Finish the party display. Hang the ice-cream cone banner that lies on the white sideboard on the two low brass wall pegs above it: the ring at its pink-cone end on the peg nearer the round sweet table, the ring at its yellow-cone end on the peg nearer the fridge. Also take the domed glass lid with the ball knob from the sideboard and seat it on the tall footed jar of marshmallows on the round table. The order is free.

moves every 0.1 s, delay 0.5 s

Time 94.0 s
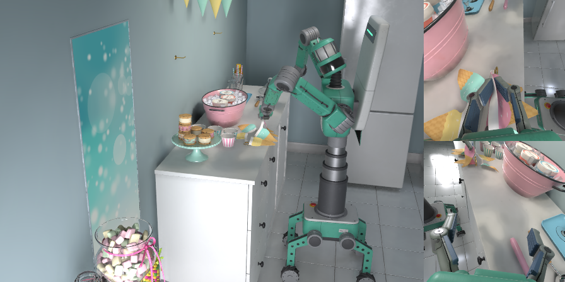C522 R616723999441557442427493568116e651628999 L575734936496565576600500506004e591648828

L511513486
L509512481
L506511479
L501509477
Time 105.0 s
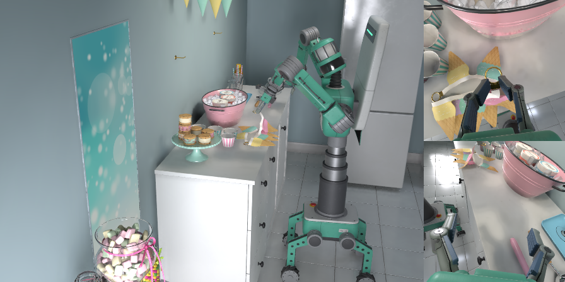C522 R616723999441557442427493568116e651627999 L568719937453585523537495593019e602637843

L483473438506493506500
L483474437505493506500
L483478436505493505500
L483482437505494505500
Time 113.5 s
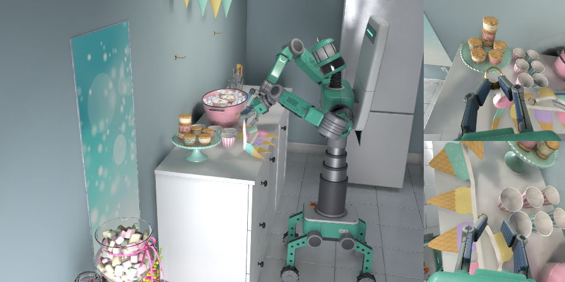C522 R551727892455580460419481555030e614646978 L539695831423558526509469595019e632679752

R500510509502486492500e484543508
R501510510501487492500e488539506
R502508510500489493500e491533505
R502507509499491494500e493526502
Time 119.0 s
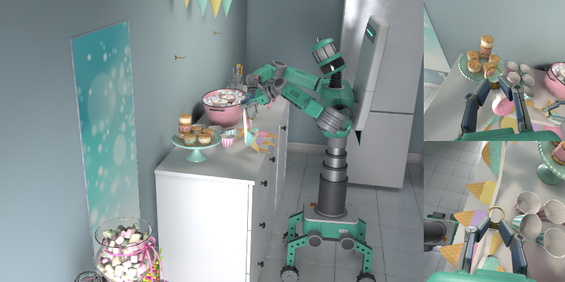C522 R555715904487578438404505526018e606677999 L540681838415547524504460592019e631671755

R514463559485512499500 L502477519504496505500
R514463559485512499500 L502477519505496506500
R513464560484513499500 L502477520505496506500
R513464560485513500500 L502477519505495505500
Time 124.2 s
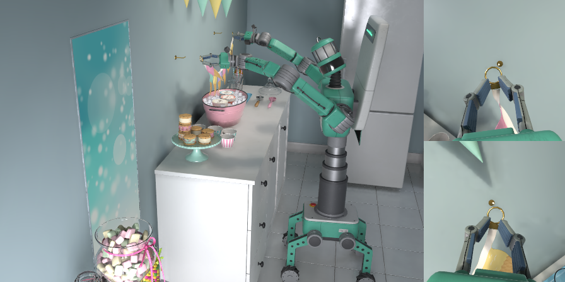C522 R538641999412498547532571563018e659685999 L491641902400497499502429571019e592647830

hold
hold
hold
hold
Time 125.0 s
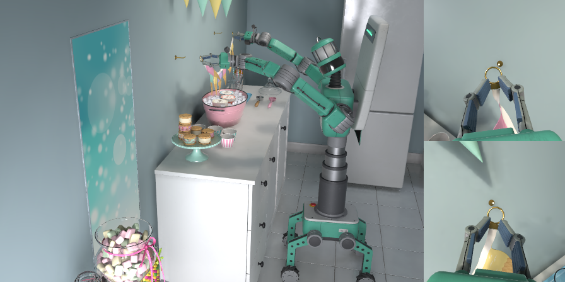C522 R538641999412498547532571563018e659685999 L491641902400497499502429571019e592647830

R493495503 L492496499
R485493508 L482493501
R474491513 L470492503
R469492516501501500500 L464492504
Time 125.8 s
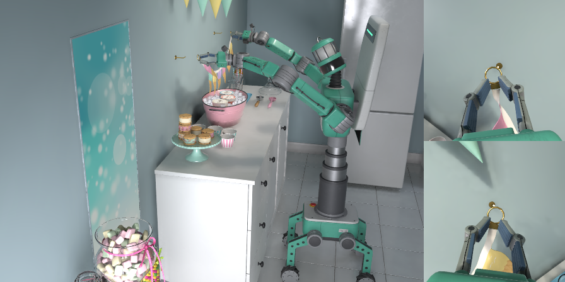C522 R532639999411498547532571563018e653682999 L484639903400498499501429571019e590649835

R483505502 L484505504
R485503500 L486505504
R489501499 L490502503
R493500498 L494500501
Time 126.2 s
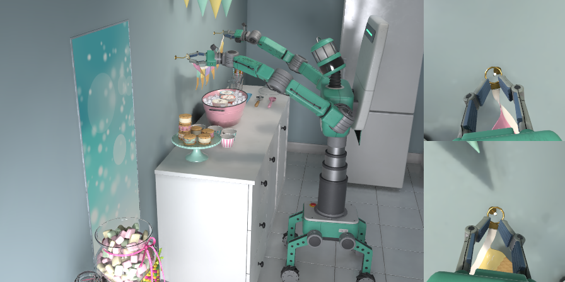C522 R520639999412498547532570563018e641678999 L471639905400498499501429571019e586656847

L499500499
L502500498
hold
hold
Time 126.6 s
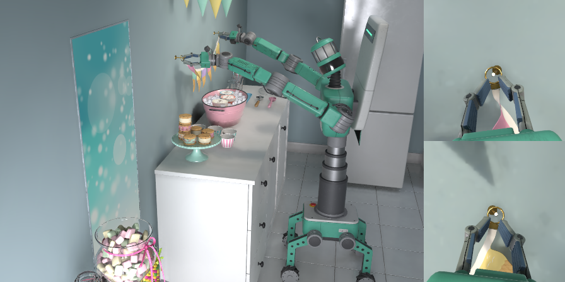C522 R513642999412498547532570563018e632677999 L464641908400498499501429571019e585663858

hold
hold
hold
R504498496
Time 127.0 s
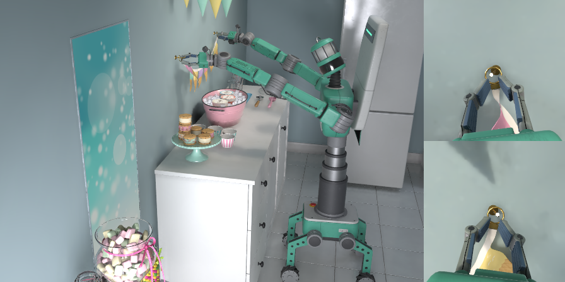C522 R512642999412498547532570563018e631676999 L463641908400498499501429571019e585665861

hold
R503499496
hold
hold
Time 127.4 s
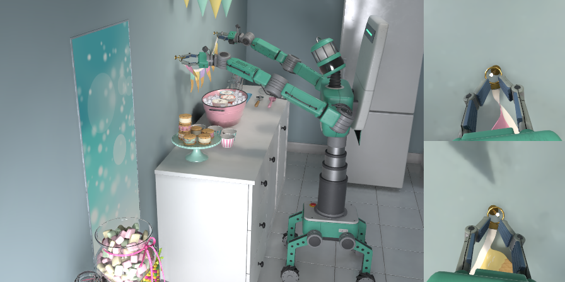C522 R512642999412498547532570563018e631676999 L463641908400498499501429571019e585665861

R503498497
hold
hold
hold
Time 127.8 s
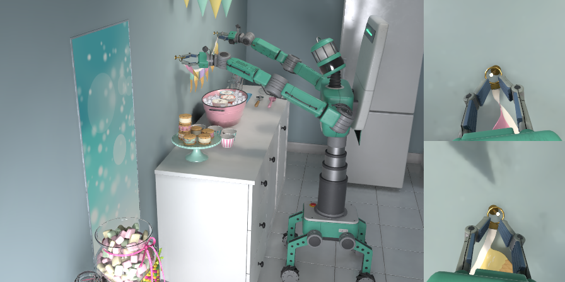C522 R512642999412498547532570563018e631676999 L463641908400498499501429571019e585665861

hold
hold
hold
hold
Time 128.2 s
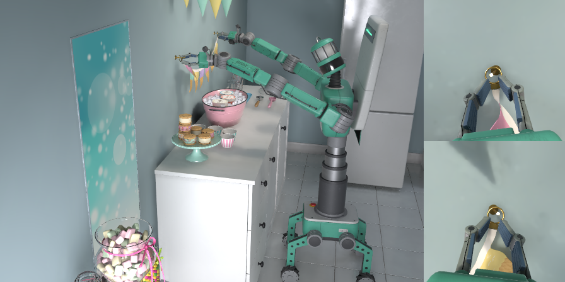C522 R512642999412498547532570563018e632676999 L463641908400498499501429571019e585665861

hold
hold
hold
hold
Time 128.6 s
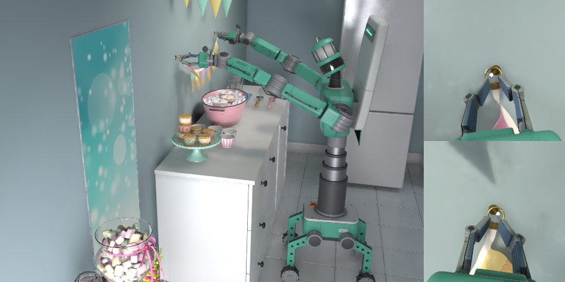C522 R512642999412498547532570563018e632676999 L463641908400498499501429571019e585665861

hold
hold
hold
hold
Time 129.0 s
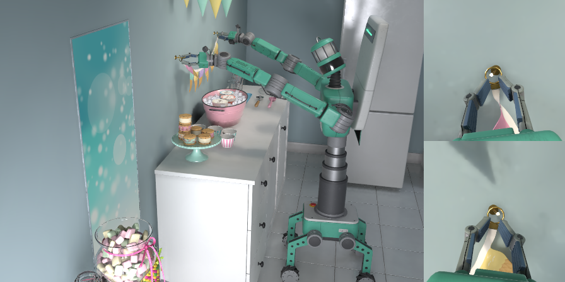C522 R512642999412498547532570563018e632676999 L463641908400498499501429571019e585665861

hold
R503498497500500500522 L504499497500500500522
hold
hold
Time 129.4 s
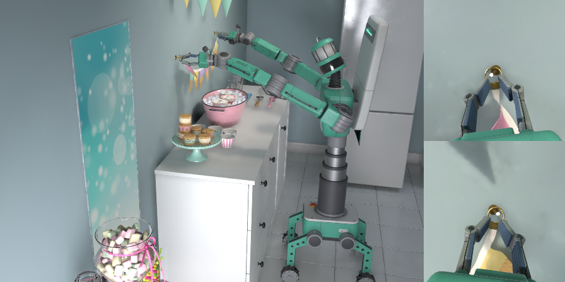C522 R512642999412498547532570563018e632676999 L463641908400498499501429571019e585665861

hold
hold
hold
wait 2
R504499496 L505500497
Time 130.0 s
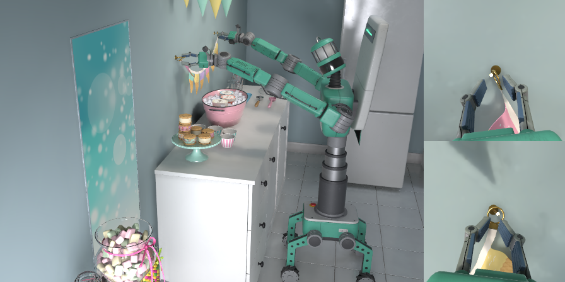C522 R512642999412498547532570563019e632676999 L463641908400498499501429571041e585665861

R508499495 L510500496
R515499494 L518499493
R525498491 L529498491
R535498489500500500525 L538498488
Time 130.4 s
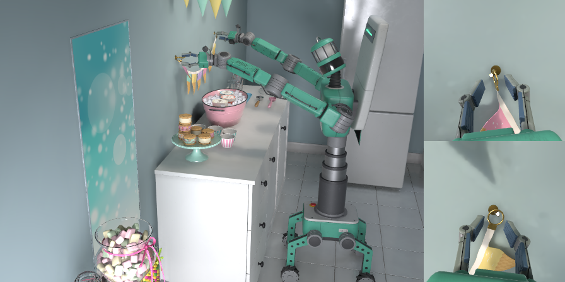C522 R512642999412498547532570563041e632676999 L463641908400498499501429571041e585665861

R545498487 L548499485500501499500
R551500488501500499500 L554499480498501496500
R557505493502502496500 L556499473496503491500
R559511500503504492500e544517518 L555499465493505486500
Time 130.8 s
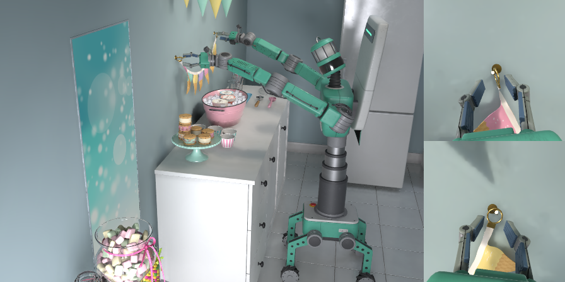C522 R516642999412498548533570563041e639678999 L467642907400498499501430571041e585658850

R559517509505506488500 L552501457491507480500
R558523517506508485500 L548503451488508475500
R559528522507510483500 L546505448487509474500
R559530524507511482500 L543504447486510477500
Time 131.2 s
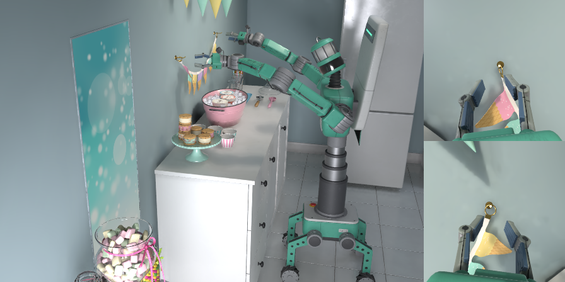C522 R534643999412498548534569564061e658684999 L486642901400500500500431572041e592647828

R558530525507511481500 L538504446486512483500
R556532525506510481500 L532505444486513490500
R553535524505508482500 L526506441486515498500
R549538522503505483500 L522506439487516503500
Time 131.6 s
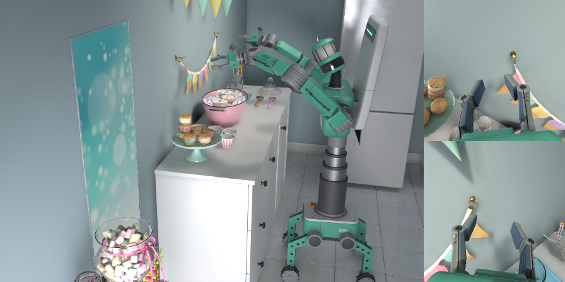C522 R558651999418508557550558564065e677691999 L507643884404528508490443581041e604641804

R544543521500501484500 L521506438487517505500
R541547520498499485500 L521506438487517506500
R539548519497498485500 L520506440487516506500
R537549518496498485500 L520506441487516506500
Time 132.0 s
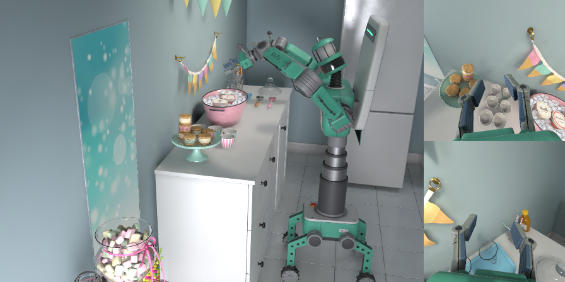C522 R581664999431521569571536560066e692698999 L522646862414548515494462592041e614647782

R537549519496497486500 L519506445488515506500
R536547518496497486500 L516505453490513505500
R534543517497498487500 L511503466493509503500
R527536513497498489500e515501495 L507501480495505502500
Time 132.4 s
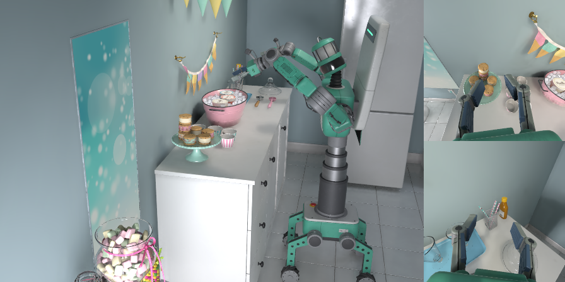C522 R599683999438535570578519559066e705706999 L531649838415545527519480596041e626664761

R520526510498499492500e511500496 L503500491
R513515506499499495500 L502499497499501500500
hold
hold
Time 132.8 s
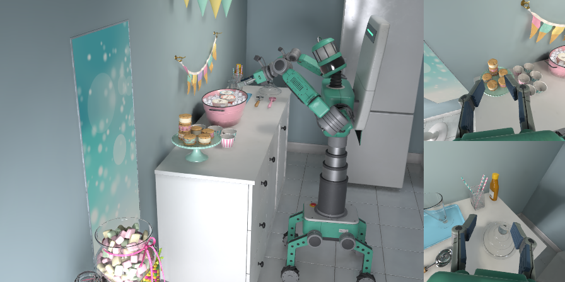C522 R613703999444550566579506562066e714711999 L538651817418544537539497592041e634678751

R500497498
hold
hold
hold
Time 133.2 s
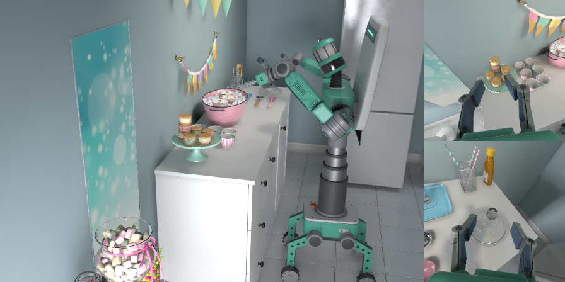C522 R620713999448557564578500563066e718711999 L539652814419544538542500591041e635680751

R499497500
hold
R499497500
hold
hold
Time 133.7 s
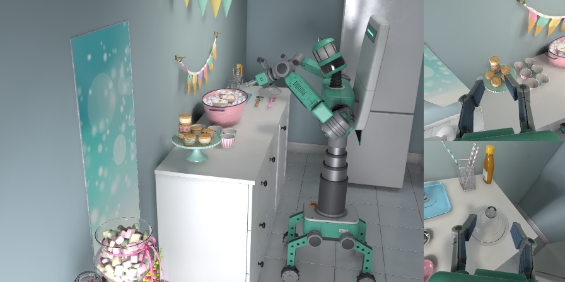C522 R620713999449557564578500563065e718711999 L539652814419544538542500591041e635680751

hold
R498504502
R494511506
R487522512
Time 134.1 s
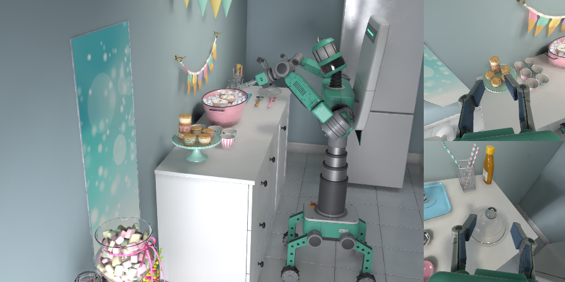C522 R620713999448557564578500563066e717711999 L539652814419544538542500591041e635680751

R483528517
R482529518
R484526517
R486520516
R488515514 L501499498
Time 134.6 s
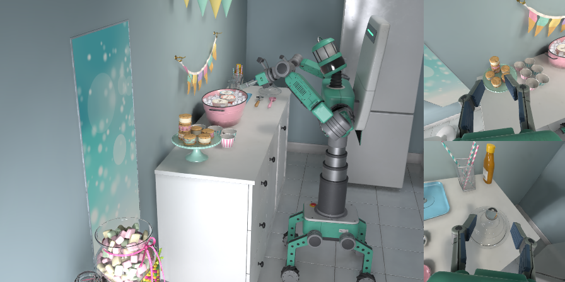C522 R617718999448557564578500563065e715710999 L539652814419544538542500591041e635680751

R492510510
R495506506
R498502503
hold
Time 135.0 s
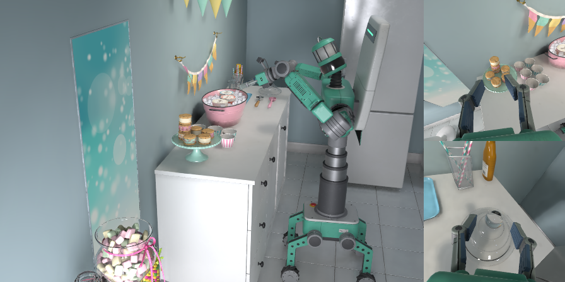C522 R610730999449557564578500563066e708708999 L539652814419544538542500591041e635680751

hold
R501497499500500500460
R501497499500500500460
R501497499500500500460
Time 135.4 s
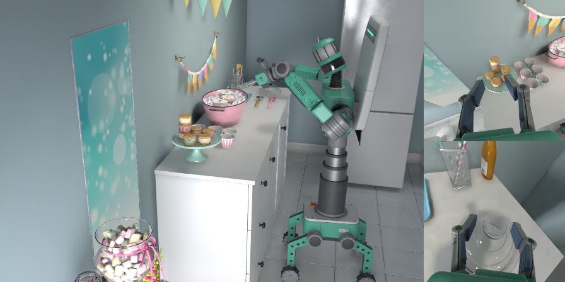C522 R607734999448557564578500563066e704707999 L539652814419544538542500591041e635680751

hold
R501498499500500500460
R501498499500500500465
hold
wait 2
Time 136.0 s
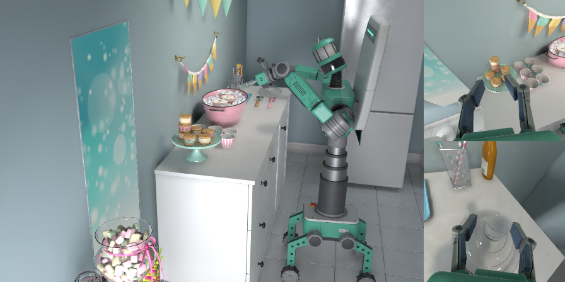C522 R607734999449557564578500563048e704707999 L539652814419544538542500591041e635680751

hold
hold
hold
R501499499
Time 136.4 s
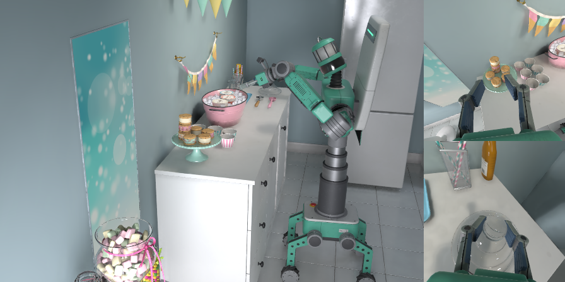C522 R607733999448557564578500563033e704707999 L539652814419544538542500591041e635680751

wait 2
R501497499
R501495499
R501490499
R500483499
R500474498
R500466497
R500459494
R499455489500499501500
R497455479500496501500
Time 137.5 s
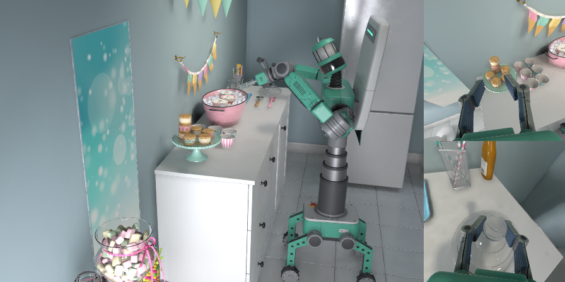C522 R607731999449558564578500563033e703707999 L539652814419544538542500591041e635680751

R496458468501494500500
R494461455501492500500
R492463445500490500500
R491464440500489501500
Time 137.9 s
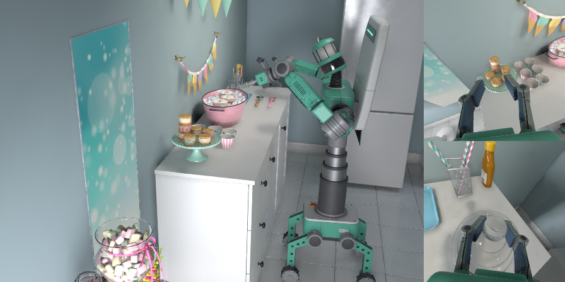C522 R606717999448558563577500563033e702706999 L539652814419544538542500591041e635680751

R491465438500488500500
R491466437500488500500
R490466437500488500500
R490466437500488501500
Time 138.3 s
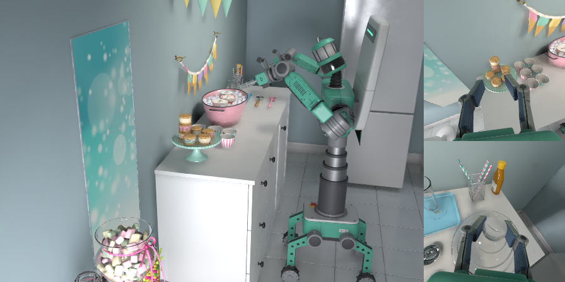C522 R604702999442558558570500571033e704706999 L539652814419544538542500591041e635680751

R490466437500488500500
R490468436500488500500
R489471435500488500500
R488476435500489501500
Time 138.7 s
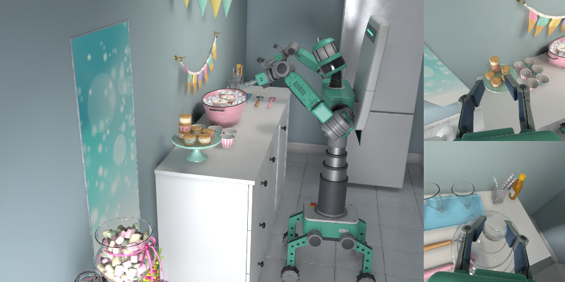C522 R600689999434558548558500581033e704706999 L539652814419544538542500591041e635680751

R487480434500489500500
R485485432500490500500
R484489431499491500500
R483491431499491500500e471481500
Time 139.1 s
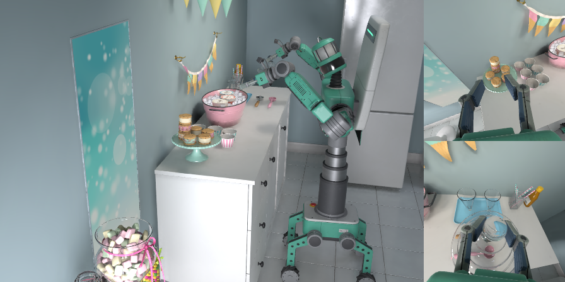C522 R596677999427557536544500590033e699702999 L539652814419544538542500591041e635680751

R483491431500490500500
R483493431500490500500
R484491432500491501500
R484491432500491500500
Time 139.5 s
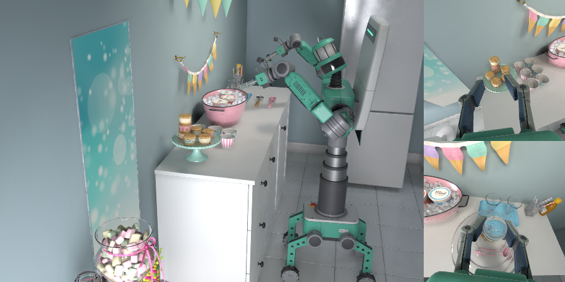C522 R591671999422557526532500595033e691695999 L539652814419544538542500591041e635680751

R484491431500491500500
R484492432500491500500
R485492432500491500500e456473481
R485491433500491500500e455475478
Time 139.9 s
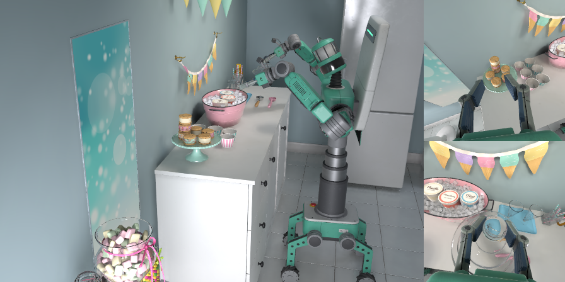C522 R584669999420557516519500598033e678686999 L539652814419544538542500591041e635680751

R485491435500491501500
R487492442500492501500
R490493451499493500500
R493494465499495500500
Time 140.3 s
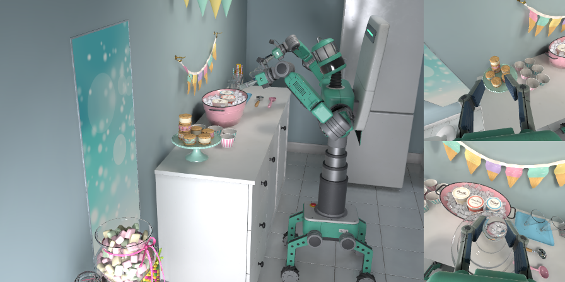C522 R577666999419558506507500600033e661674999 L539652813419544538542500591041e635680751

R496496478500497501500
R499497490500498501500
hold
hold
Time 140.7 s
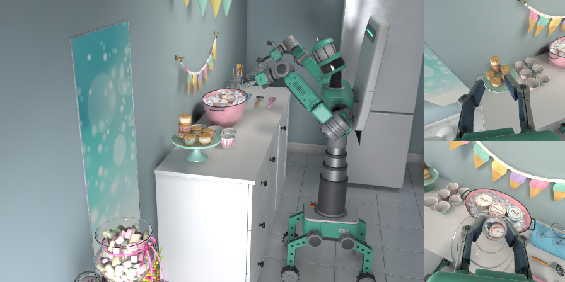C522 R571664976418558497496500600033e646665999 L539652813419544538542500591041e635680751

hold
hold
hold
R502498502
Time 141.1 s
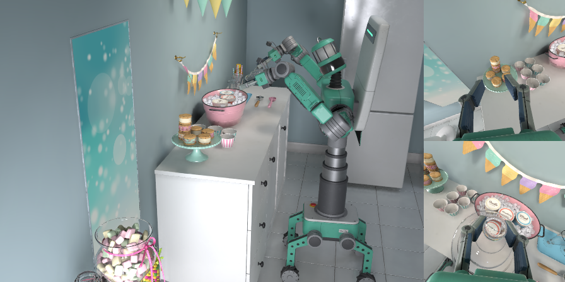C522 R569663970418557494493500600033e643662999 L539652813419544538542500591041e635680751

R503498503
hold
hold
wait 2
B500502500
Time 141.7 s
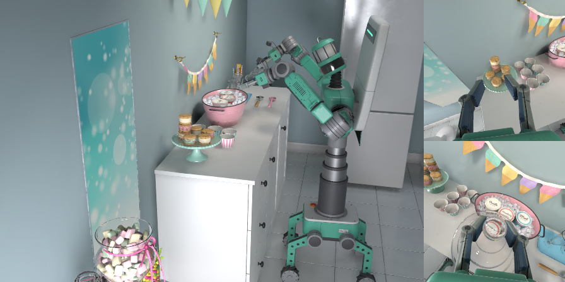C522 R569663970418557494493500600033e643663999 L539652813419544538542500591041e635680751

B500505500
B500509500
B501513499
B501518499
B501522499
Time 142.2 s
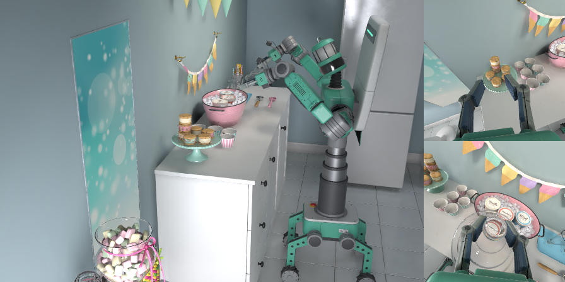C522 R570663970418557494493500600033e643663999 L539652813419544538542500591041e635680751

B501525499
B501529499
B502533499
B502537499
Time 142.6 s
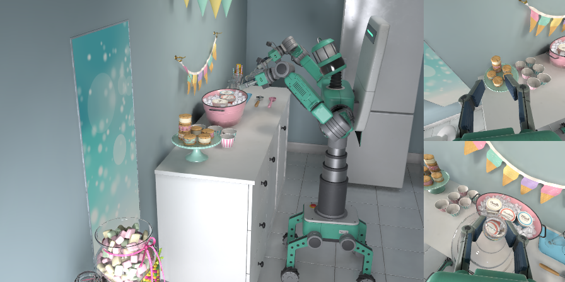C522 R569663967418557494493500600033e642663999 L538652809419544538542500591041e634680746

B502540498
B502543498
B502547498
B502550498
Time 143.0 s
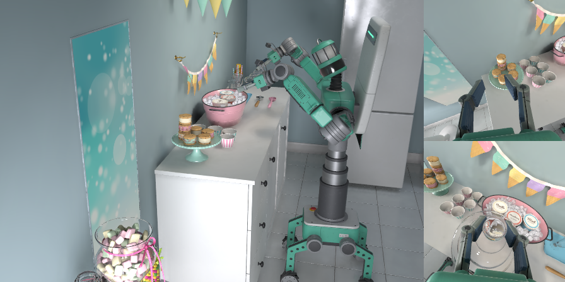C522 R567663955418557494493500600033e640662999 L535652798419544538543500590041e631680735

B502554498
B503557498
B503560498
B503562498
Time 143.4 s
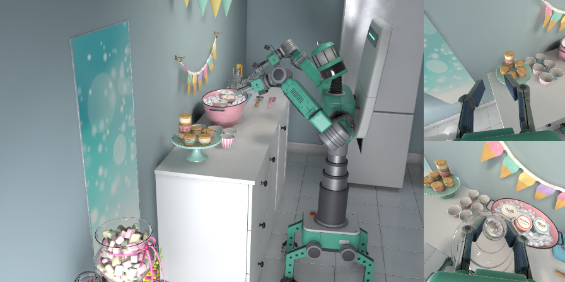C522 R564663939418557495494500600033e638663999 L531652782419544539543500590041e627680718

B503565498
B503567497
B503569497
B503571497
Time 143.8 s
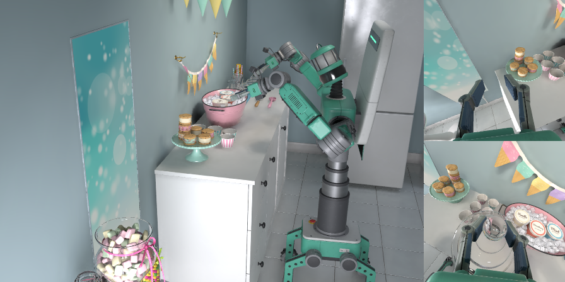C522 R559663917418557495495500600033e634663992 L526652760419544539544500590041e621680696

B503573497
B503575497
B504576498
B504578497
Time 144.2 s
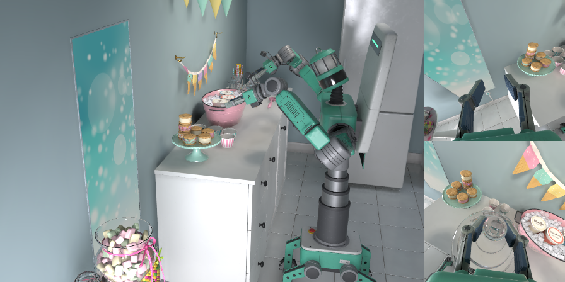C522 R554663891418557496495500600033e629663965 L519652734420544540544500590041e614680669

B504579497
B503580497
B504580497
B504580497
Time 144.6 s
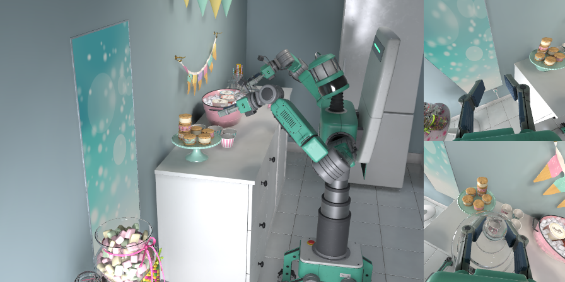C522 R548663862418557497496500600033e623663936 L512652706420544540545500589041e606680640

B504581497
B503581497
B504581497
B504581497
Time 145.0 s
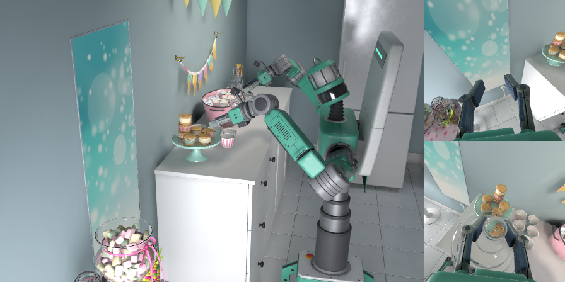C522 R541663831418557497497500600033e617663904 L504652675420544541546500589041e597680609

B504580497
B503579497
B503578497
B504577497
